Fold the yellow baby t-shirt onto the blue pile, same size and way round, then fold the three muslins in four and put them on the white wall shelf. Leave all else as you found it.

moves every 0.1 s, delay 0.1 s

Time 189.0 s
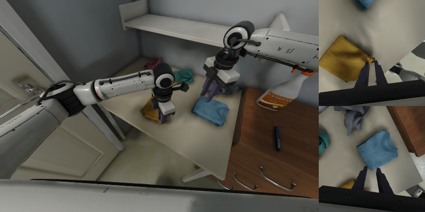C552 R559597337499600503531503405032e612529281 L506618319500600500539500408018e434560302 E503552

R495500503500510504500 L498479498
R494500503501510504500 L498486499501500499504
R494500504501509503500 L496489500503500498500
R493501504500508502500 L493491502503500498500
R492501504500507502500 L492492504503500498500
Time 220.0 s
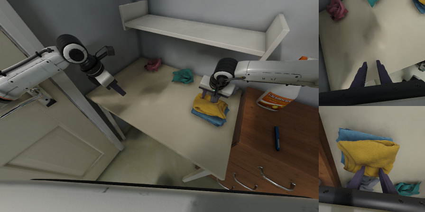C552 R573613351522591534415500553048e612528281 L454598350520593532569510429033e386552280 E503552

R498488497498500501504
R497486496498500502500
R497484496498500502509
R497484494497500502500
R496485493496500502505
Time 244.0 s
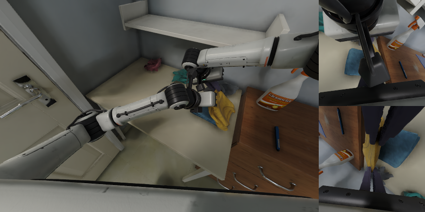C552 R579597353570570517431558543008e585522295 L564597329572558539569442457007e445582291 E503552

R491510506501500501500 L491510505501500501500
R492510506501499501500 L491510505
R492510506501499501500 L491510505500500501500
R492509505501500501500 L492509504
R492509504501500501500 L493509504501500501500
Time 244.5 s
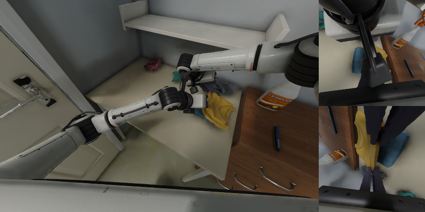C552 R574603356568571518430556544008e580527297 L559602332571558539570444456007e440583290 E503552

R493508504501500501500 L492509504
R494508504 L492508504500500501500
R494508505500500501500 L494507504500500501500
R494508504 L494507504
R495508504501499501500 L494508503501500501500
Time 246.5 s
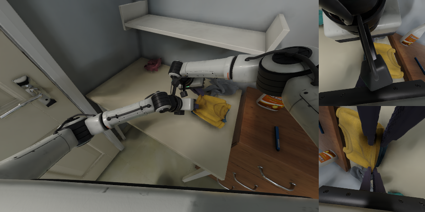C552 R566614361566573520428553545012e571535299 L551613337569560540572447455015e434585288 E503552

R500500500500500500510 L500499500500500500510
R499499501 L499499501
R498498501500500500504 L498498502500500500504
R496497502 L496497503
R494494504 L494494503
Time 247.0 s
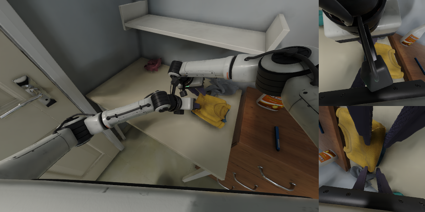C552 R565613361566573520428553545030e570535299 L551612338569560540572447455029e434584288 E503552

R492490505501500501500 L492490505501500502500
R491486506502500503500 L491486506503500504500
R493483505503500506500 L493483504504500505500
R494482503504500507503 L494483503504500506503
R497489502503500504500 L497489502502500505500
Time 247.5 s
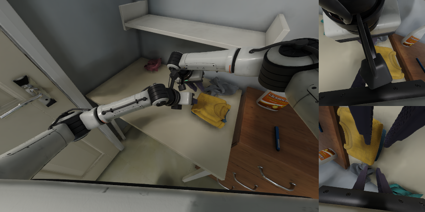C552 R561606364561576522425547547030e570531299 L547605340565562543575454453029e432581291 E503552

R499497501 L499496501
L500500501500500500500
hold
hold
hold
R500496497500501504507 L496498493501501503496
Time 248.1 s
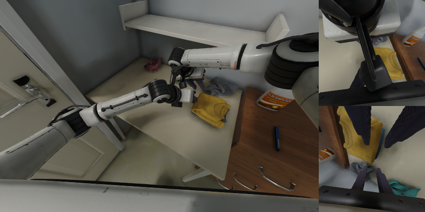C552 R561604364559577524424544548033e572529299 L546603341564564544576456452032e432578293 E503552

R500492493501501507515 L492495487502501507493
R501489491501502509500 L492493484503500509500
R501489490500502510511e523486493 L493493482504501509494
R502489489500502511500 L493495481504501510500
R503490487500502511510 L495496480504501511500e510488508
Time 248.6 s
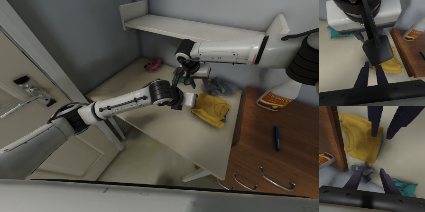C552 R561600361551583523421535550057e581524296 L543601335557568546580466450020e433576295 E503552

R504491485499502511500 L498498479503501510500
R505492483499501511510 L499501479503500508496
R507493481498501510500 L503503478503500507500
R508493481498501510509 L507503477502500506500
R509494481498501510500 L510505477502500506500
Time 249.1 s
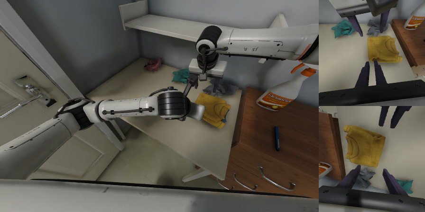C552 R563595352532592522416517552079e599520289 L541600322545574551584486447016e440572297 E503552

R509495481498501509507 L511506478502500506497
R509496483498501508500 L512507481502500505500
R509498484498501507505 L513508483502500505500
R509499485499501506500 L513509485501500504500
R508499487499500506500 L512508487501500503500
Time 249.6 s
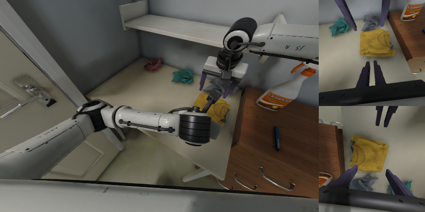C552 R568592342516597519415504553100e613521279 L548604311537576554585497447013e454573296 E503552

R504499492 L507504492e512497499
L502501498500500501500
hold
L500500500
R501501500499500500496 L499500500500500500503
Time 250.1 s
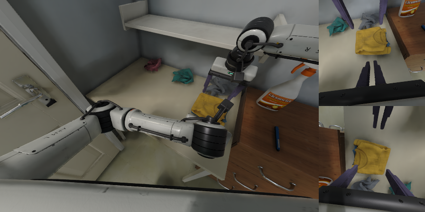C552 R570592338511598518415500553100e618521274 L551606307534577555585500447013e460572295 E503552

R501501498 L490498504500499499500
R501501495499500501491 L480496508501497499506
R501500493498501501500 L475495511501496499500
R502501491497501501484 L473494512501495500508
R501502489497500501500 L470494515501495500500
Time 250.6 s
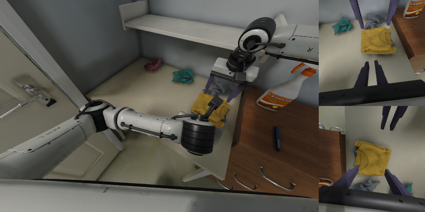C552 R571592336510598516415500553091e619522274 L544604310533575557587499450019e453573296 E503552

R500503485497500502487 L469494518501495499505
R499505479497500502500 L467494521501495500500e470495503
R499508473496500502486 L465493523501495500507e467492503
R498512468495500503500 L464493525500495500500e465492501
R495515465495500503490 L463494526500495500505
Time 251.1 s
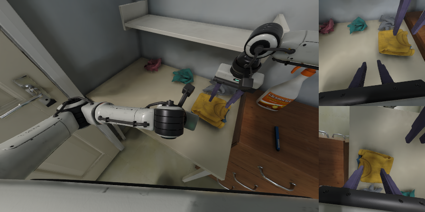C552 R571595326507599510415500553057e623523269 L526601321528574561591499459037e436571298 E503552

R494518468495500503500 L464494527500496501500
R494521473495500502495e507507493 L465495527500496501505
R495524478496500502500e505506495 L468495526500496500500
R495527483497500502500 L471495525500496500500
R497527489498500501500 L476497521500497500500
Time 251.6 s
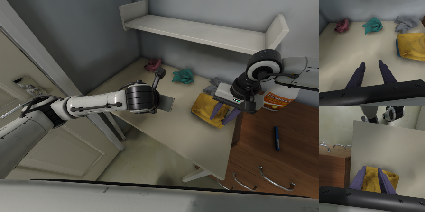C552 R568606309502600502415500553042e627528265 L506598336523574563594499466047e418567295 E503552

R499527495498500501500 L482498517500498500500
R500526500 L485499514500498500500
R500524501 L488498512501498500503
R501515501 L494499506
L499500501
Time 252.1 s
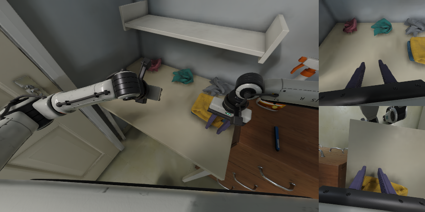C552 R567621307500600499415501553042e626534266 L496596345520574564595499470047e410565293 E503552

R500500500
hold
hold
L500500500
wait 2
R501500501
R502500503
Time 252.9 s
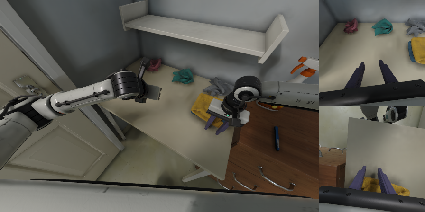C552 R567622307500600499415500553042e626534266 L495596345520574564595500470050e410565293 E503552

R502500505
R502501505501500500500
R503501505
R504500505
R503500505
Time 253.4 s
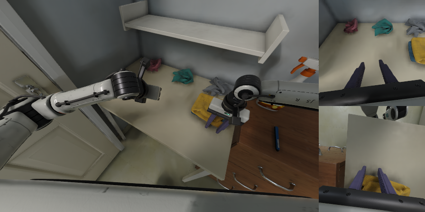C552 R568622309500600500415500553042e626534266 L495596345520574564595500470050e410565293 E503552

R503500505
R503500505500500500497
R503500505
R502500504
R503500505
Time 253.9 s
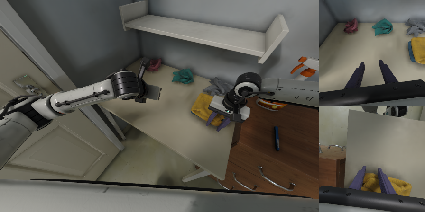C552 R570622312500600500415500553042e626535266 L495596345520574564595500470050e410565293 E503552

R503500505
R502500503
hold
hold
hold
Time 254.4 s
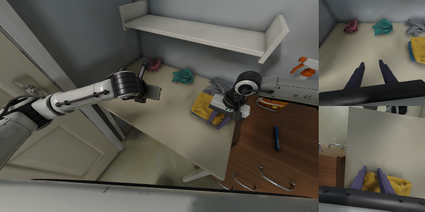C552 R571622314500600500415500553039e626535267 L495596345520574564595500470050e410565293 E503552

hold
R496493494501499500500
R491485489
R492477493502500499500e501488498
R496472500503500498500e498484500
R497468503504500497500e498485500 Le500497502
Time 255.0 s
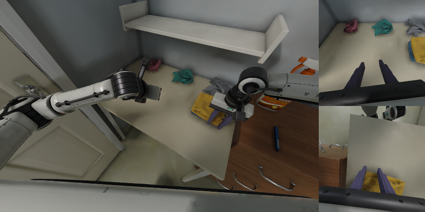C552 R568614311501600503415499553039e627532265 L495596345520574564595500470050e410565293 E503551

R496466506505500496500
R499466517509500494500
R503469529512500492500
R506474540513500492500
R508481545514500491500
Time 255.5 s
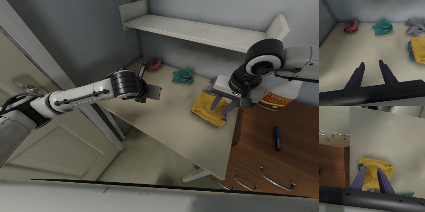C552 R568597319510598517415500553039e624523267 L495596345520574564595500470050e409564293 E503552

R509489544514500491500e488494513
R509496541514500492500e488496512
R509499538513500492500
R509501536512500493500
R509503533512500494500
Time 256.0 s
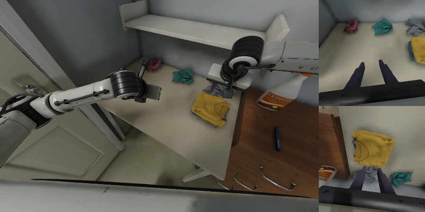C552 R573591344527586543415500553039e618521274 L495596345520574564595500470050e409564293 E503552

R509505530511500494500
R508506528509500494500
R507506524508499495500
R505504514505499497500
hold
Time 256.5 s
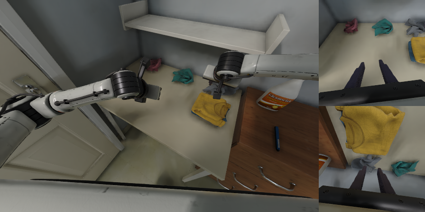C552 R578594359535575557415500553039e614524279 L495596345520574564595500470050e409564293 E503552

hold
R500500500
R500501501
R498507503499497501500e500500500
R495514505498492501500e503503498
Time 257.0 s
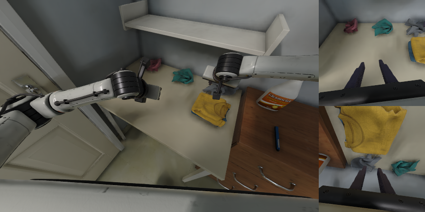C552 R578595360535574557415500552039e614525279 L495596345520574564595500470050e409564293 E503552

R495518507497489501500e505507497
R496521510497488502497e505509497
R496524513496487502500e502508499
R497525515495486502500e501508500
R498524517494487502500
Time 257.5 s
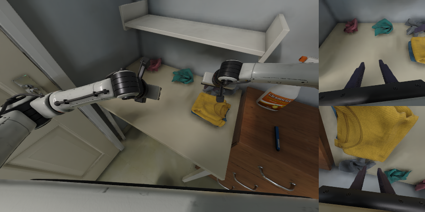C552 R575606366520579558405501532039e615528279 L495596345520574564596500470050e409564293 E503552

R501521518493488502500
R502518517494490502500
R502513516496492502500
R502508509498495501500
hold
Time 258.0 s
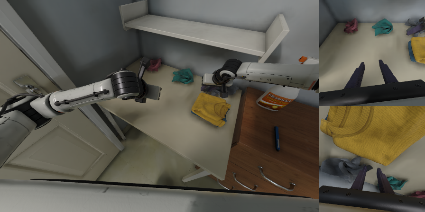C552 R576617375507585552401500513036e612533282 L495596345520574564595500470050e409564293 E503552

hold
hold
R501506504
R503511508499500500500
R503513509
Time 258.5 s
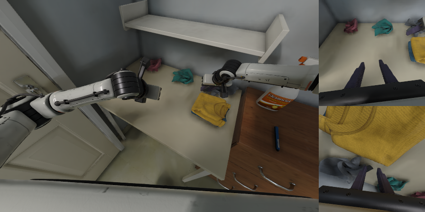C552 R577619376506586551401500512036e611534282 L495596345520574564595500470050e409564293 E503552

R503512509
R502512508
R502511508
R501507505
hold
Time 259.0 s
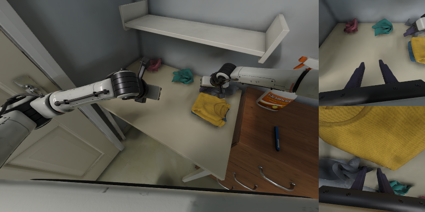C552 R578625381506586551401500512036e608538285 L495596345520574564595500470050e409564293 E503552

hold
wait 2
R500501501
R500502502
R500503502
R501503501
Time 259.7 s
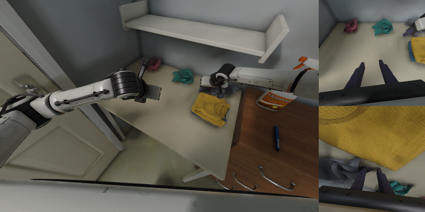C552 R578626381506586551401500512036e607539286 L495596345520574564595500470050e409564293 E503552

R500503501
R500503501500500499494
R500502501
hold
hold
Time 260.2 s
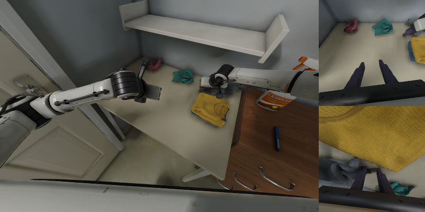C552 R578627382507586551401501512036e606540286 L495596345520574564595500470050e409564293 E503552

hold
hold
R501503501500500500495
hold
R501503501500500500495
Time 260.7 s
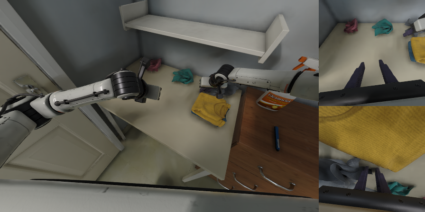C552 R578627382506586551401500512025e606540286 L495596345520574564595500470050e409564293 E503552

hold
R501504501500500500495
hold
R501504501500500500495
hold
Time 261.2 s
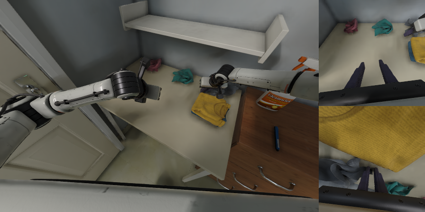C552 R578627382506586551401500512011e606540286 L495596345520574564595500470050e409564293 E503552

hold
hold
R500504501499500500489
hold
hold
R500504501
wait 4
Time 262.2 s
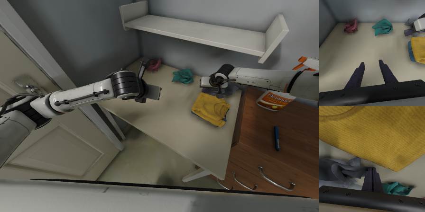C552 R578627382506586551401500512002e606540287 L495596345520574564595500470050e409564293 E503552

hold
hold
hold
hold
hold
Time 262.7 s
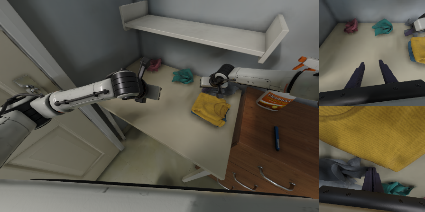C552 R578627382506586551401500512002e606540287 L495596345520574564595500470050e409564293 E503552

hold
hold
hold
hold
hold
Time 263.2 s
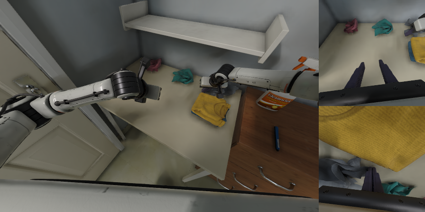C552 R578627382506586551401500512002e606540287 L495596345520574564595500470050e409564293 E503552

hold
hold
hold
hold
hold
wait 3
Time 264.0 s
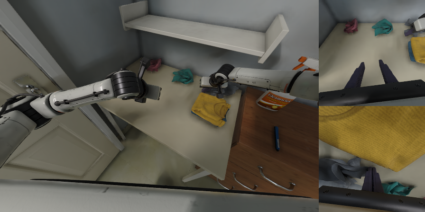C552 R578627382506586551401500512002e606540287 L495596345520574564595500470050e409564293 E503552

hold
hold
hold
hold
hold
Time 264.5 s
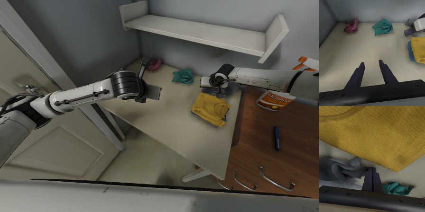C552 R578627382506586551401500512002e606540287 L495596345520574564595500470050e409564293 E503552

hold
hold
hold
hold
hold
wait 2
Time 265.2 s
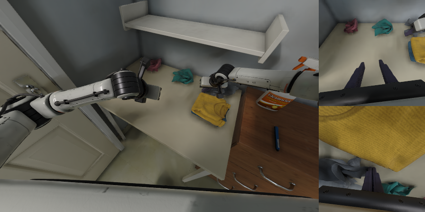C552 R578627382506586551401500512002e606540287 L495596345520574564595500470050e409564293 E503552

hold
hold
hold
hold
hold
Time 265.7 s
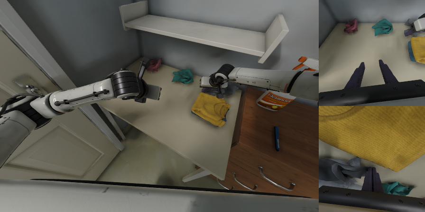C552 R578627382506586551401500512002e606540287 L495596345520574564595500470050e409564293 E503552

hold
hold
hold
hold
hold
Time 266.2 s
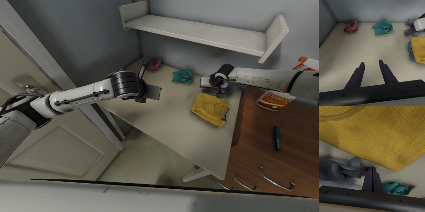C552 R578627382506586551401500512002e606540287 L495596345520574564595500470050e409564293 E503552

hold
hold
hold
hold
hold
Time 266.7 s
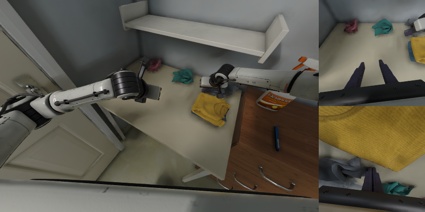C552 R578627382506586551401500512002e606540287 L495596345520574564595500470050e409564293 E503552

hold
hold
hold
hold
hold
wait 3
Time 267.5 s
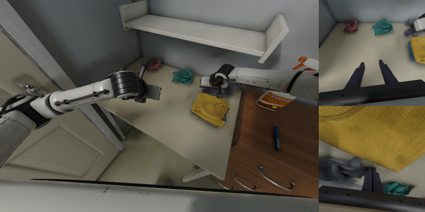C552 R578627382506586551401500512002e606540287 L495596345520574564595500470050e409564293 E503552

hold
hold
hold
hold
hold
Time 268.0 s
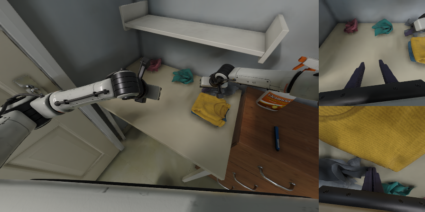C552 R578627382506586551401500512002e606540287 L495596345520574564595500470050e409564293 E503552

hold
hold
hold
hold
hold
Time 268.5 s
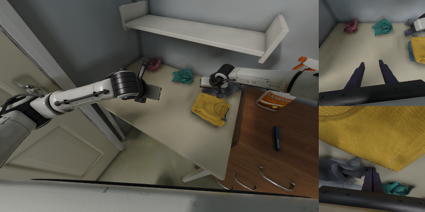C552 R578627382506586551401500512002e606540287 L495596345520574564595500470050e409564293 E503552

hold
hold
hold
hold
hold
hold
